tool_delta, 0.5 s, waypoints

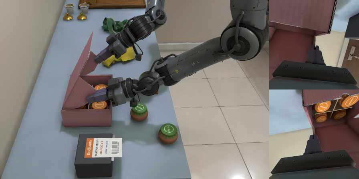R -135 582 904, -78 62 -3, 4 0 -100, 2. L -147 618 709, -96 29 -4, 4 0 -100, 5. Base. Camera 754, 1 63 77, 100 -1 0

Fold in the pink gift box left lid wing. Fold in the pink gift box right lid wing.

R500501501499500500520 L500500500500500500495 B500500500
